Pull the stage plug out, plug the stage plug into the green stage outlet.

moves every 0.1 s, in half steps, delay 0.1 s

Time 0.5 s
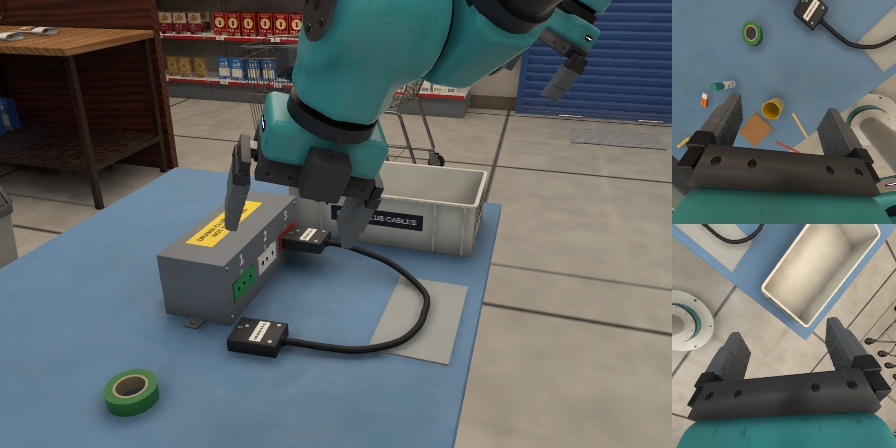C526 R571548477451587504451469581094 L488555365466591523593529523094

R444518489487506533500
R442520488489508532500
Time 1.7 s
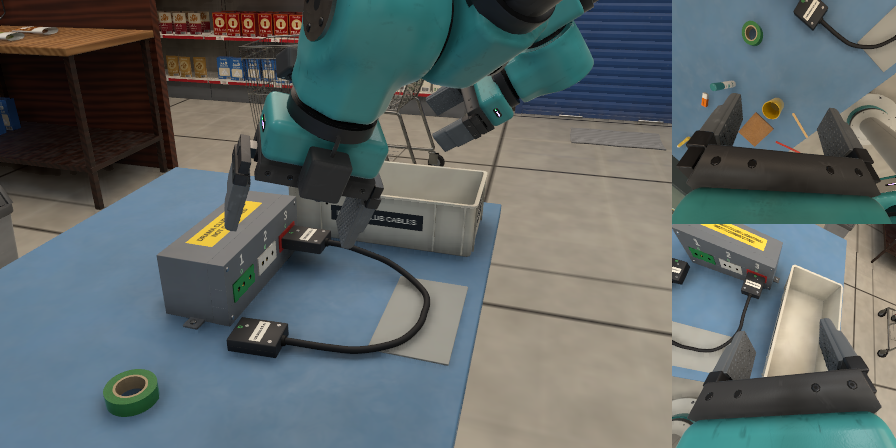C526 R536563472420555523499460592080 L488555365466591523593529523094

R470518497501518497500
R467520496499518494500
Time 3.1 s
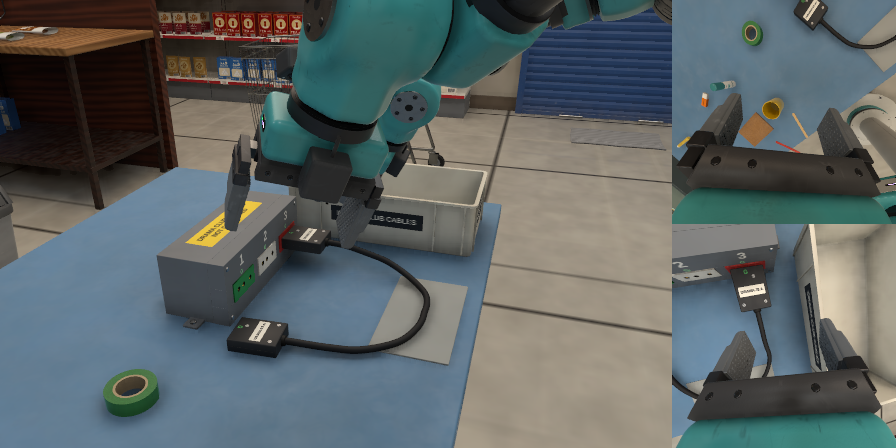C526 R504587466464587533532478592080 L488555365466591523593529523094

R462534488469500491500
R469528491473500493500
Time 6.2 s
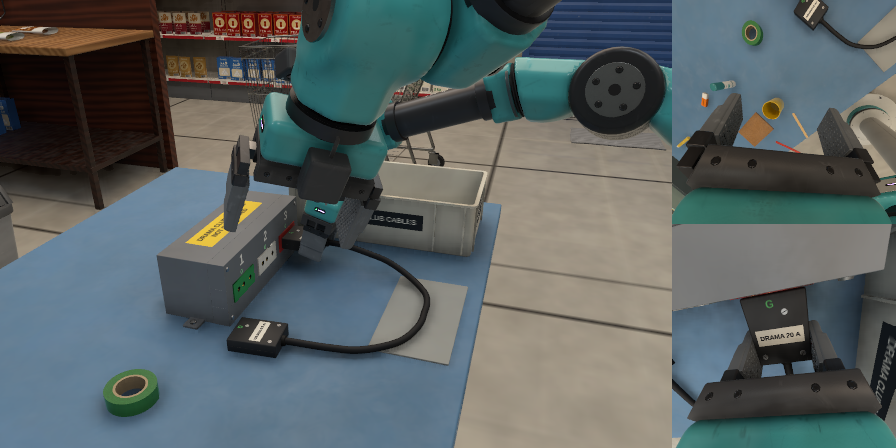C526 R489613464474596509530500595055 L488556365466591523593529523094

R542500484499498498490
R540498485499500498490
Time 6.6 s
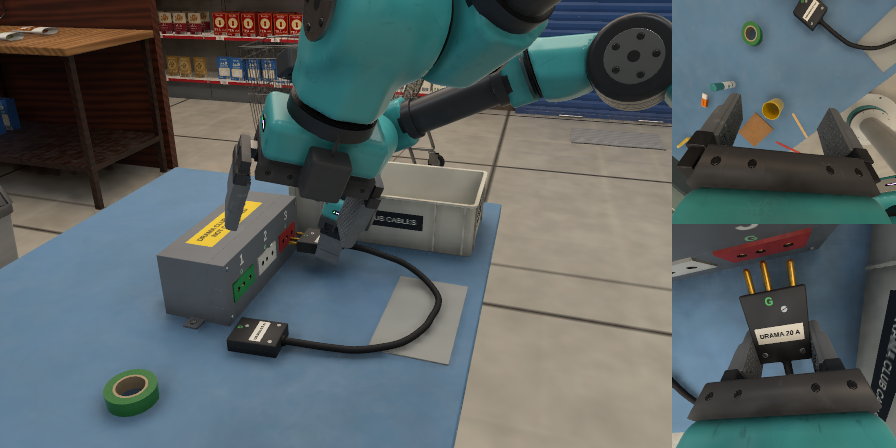C526 R496613461474596509530500595055 L488555366466591523593529523094

R496488463500500500500 L500500500
R486484450
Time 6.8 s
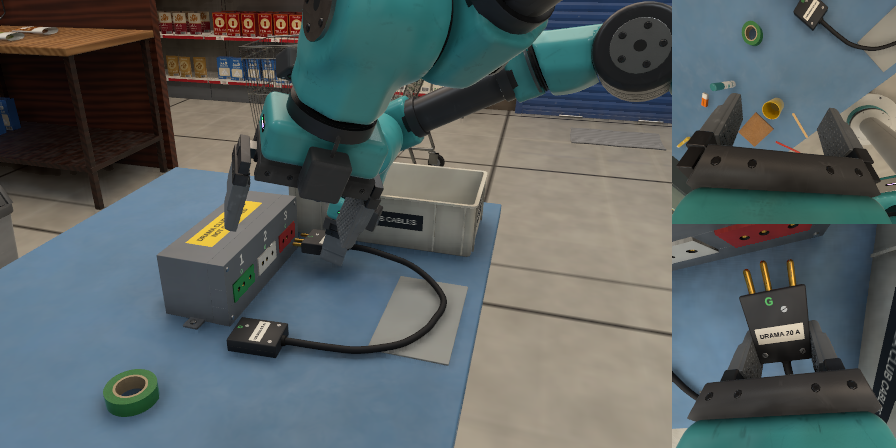C526 R498613459474596508530500595055 L488555365466591523593529523094

R477482434 L500500500
R471482429
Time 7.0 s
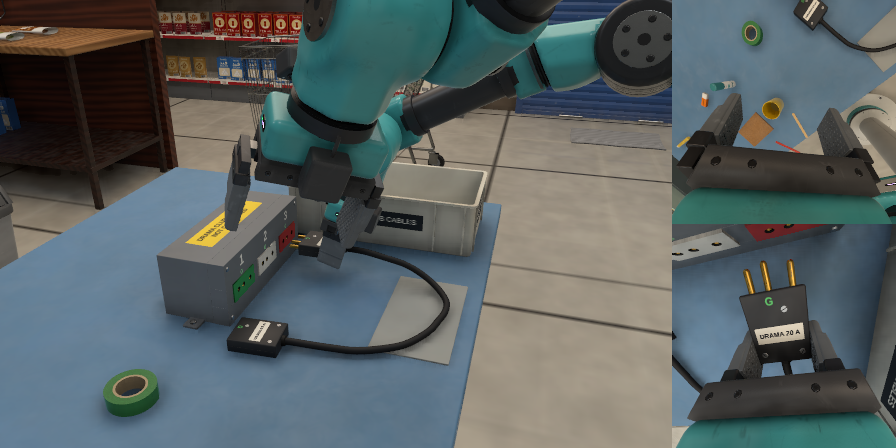C526 R496611453474596508530500595055 L488555366466591523593529523094

R467486424
R463490426
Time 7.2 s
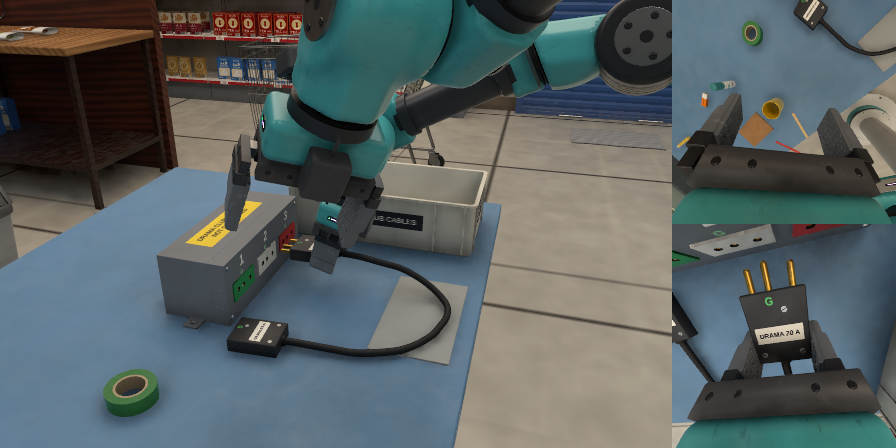C526 R493609445474596508530500595055 L488555365466591523593529523094

R467496436
R471500447
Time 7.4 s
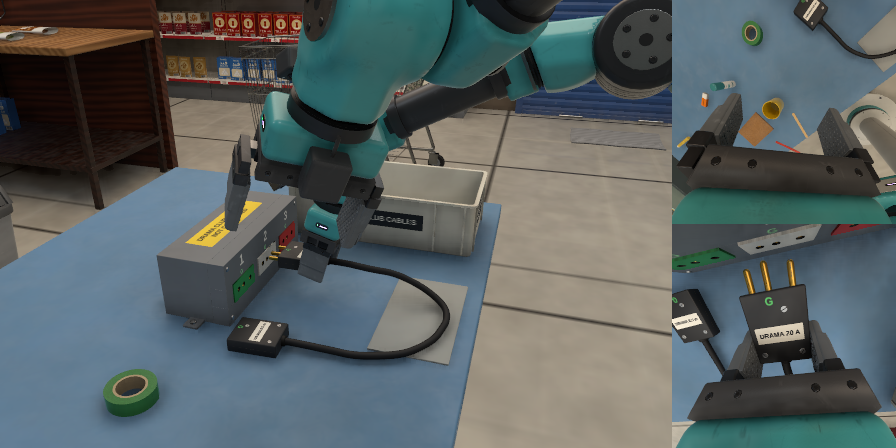C526 R489608437474596508530500595055 L488555365466591523593529523094

R479504461
R487506475
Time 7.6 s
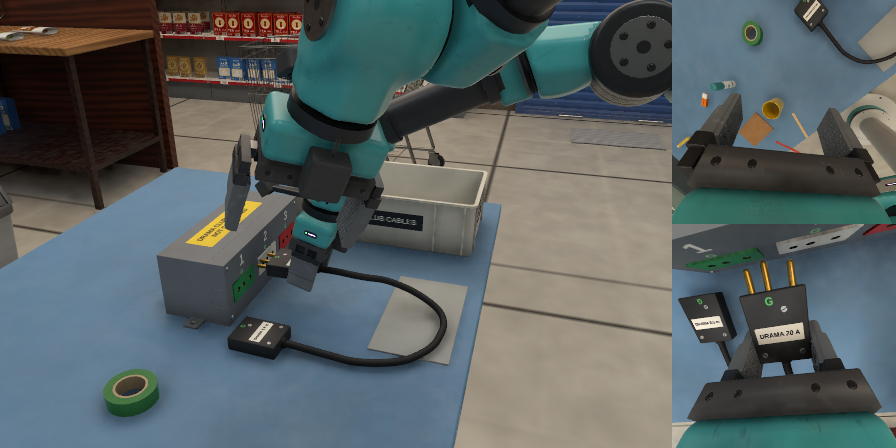C526 R486608431474596508530500595055 L488555366466591523593529523094

R493502488
hold
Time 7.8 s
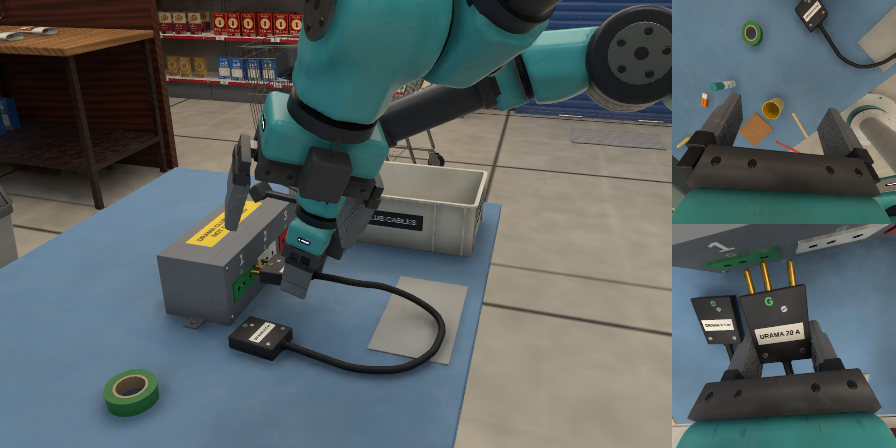C526 R485609429474596508530500595055 L488555365466591523593529523094

R500500500
hold
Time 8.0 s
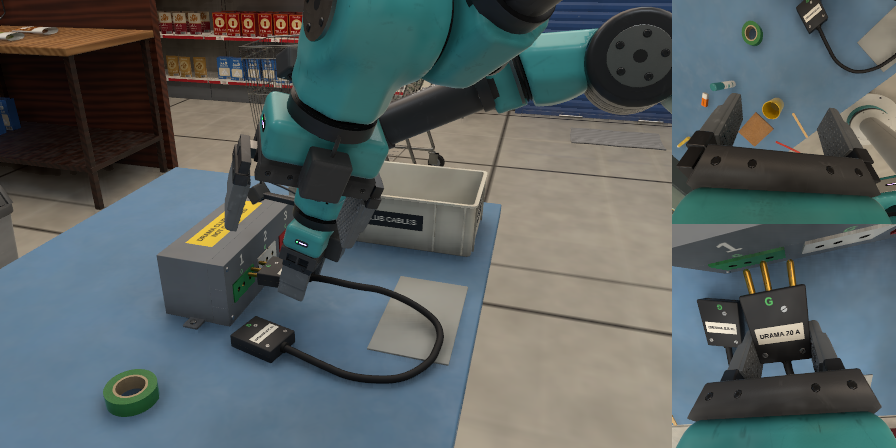C526 R484609428474596508530500595055 L488555365466591523593529523094

hold
R499508491
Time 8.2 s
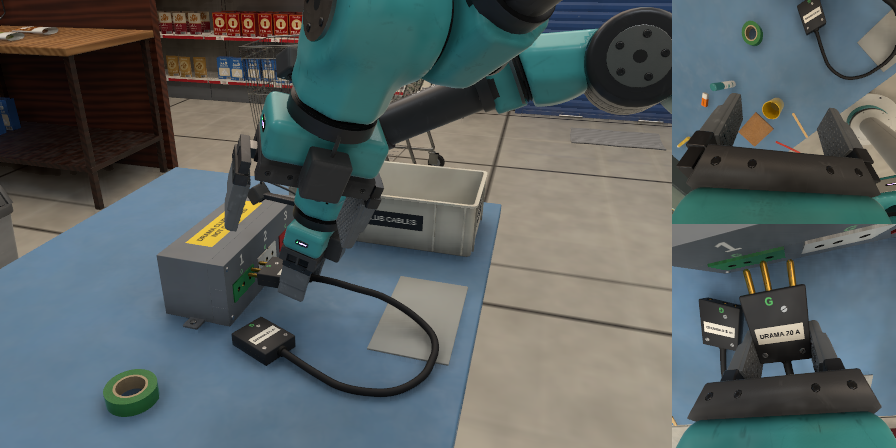C526 R484609428474596508530500595055 L488555365466591523593529523094

R496518481500502500500
R495520480
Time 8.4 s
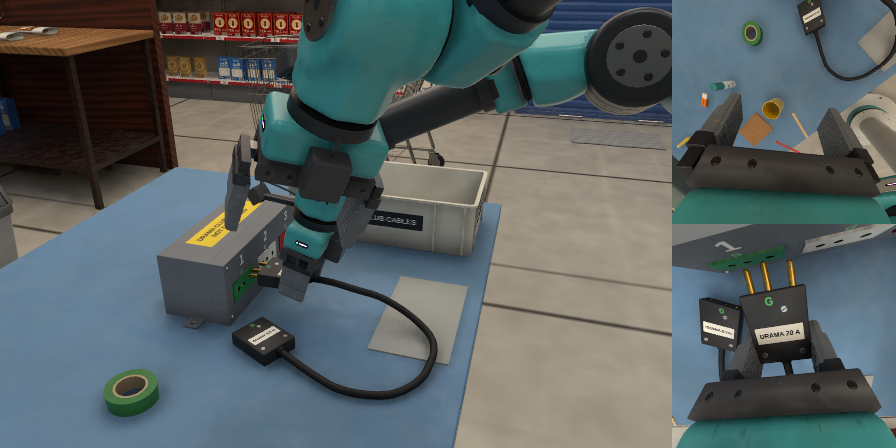C526 R484610427474596508530500595055 L488555365466591523593529523094

R494514485
R495508491
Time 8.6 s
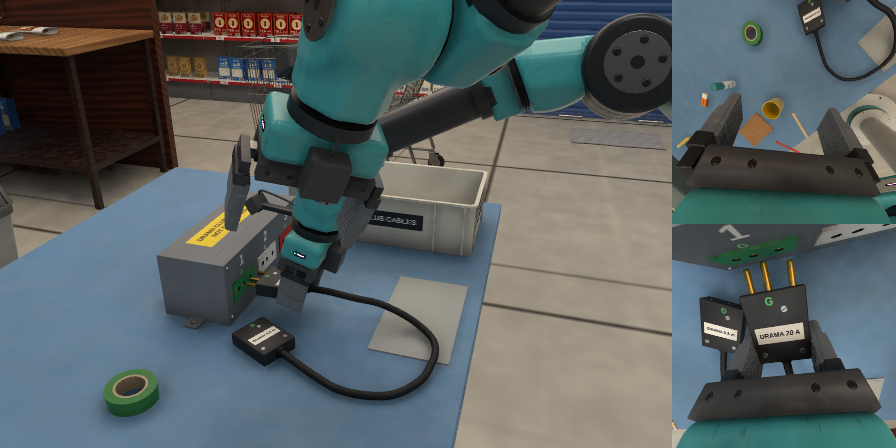C526 R483612425474596509530500595055 L488555365466591523593529523094

R495504496
R489500502
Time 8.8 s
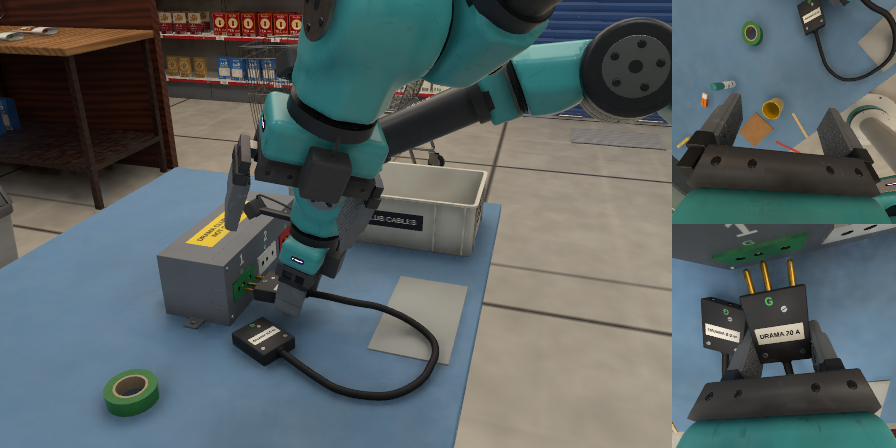C526 R483613424474596509530500595055 L488555365466591523593529523094

R484500505
R481500507
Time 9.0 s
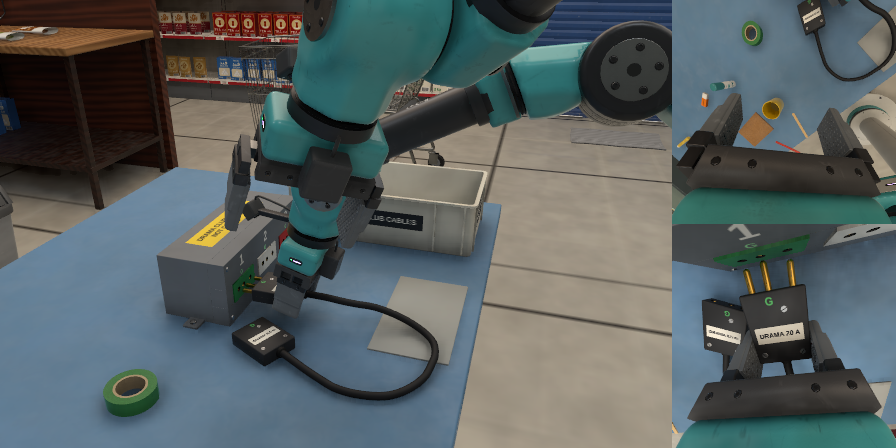C526 R482613424474596508530500595055 L488555365466591523593529523094

R477500509
R477502509499500503500
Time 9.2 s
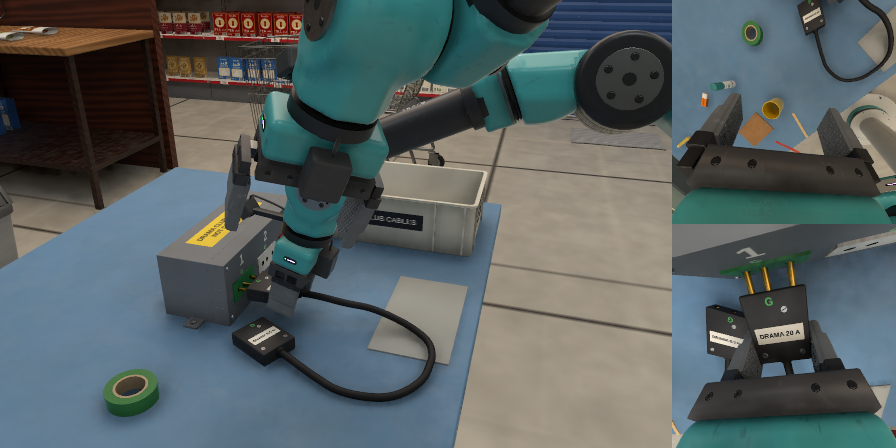C526 R480613425474596508530500595055 L488555365466591523593529523094

R477502509
R477502509
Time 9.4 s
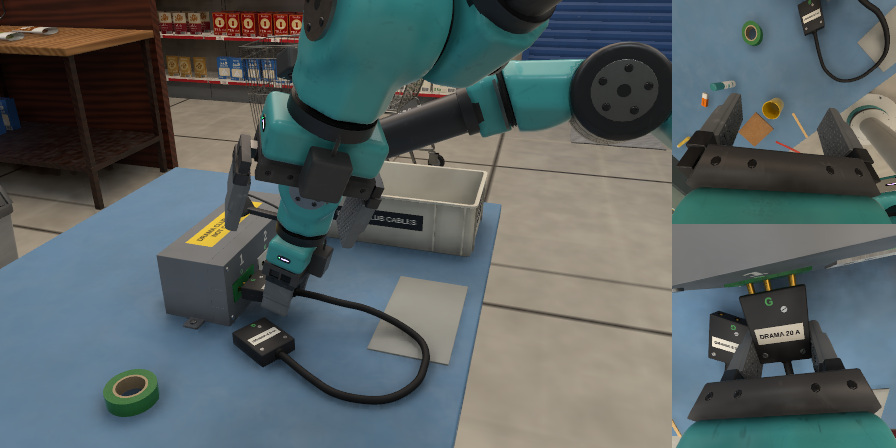C526 R478613425474596508530500595055 L488555365466591523593529523094

R475500508
R476500510
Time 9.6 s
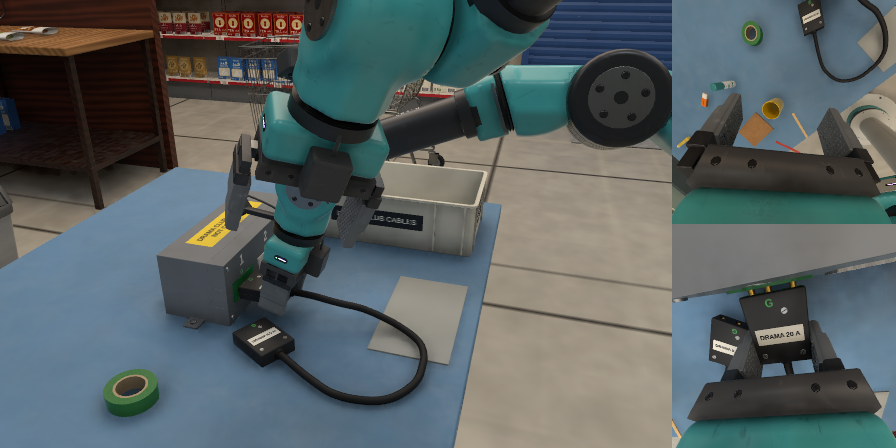C526 R477613426474596508530500595055 L488555365466591523593529523094

R479500508
hold
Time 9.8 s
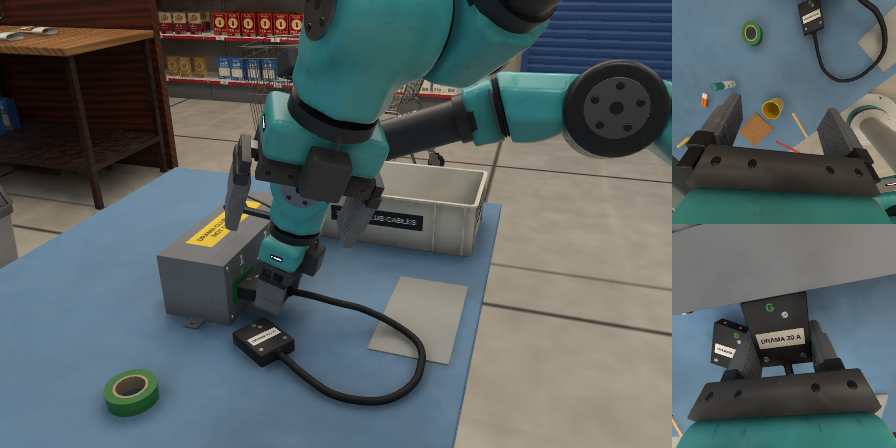C526 R475613426474596508530500595055 L488555365466591523593529523094

R487500505
hold
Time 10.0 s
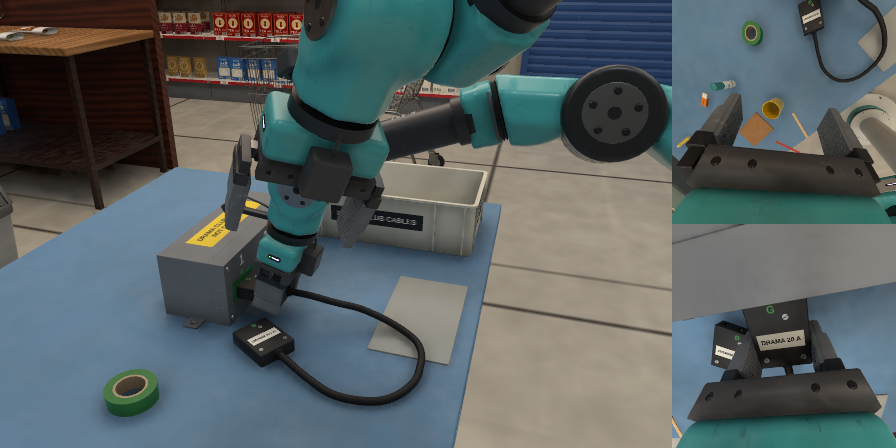C526 R475613426474596508530500595055 L488555365466591523593529523094

hold
R497498502501500502500
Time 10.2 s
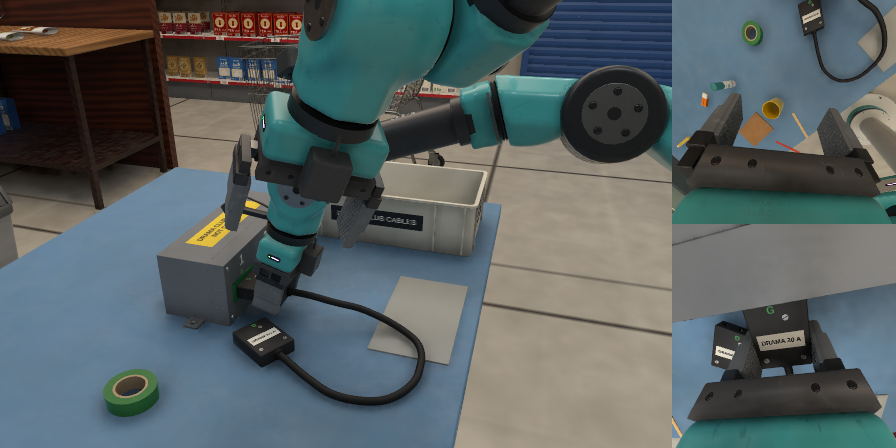C526 R475613426474596508530500595055 L488555365466591523593529523094

R503498501500500500500
R503498498
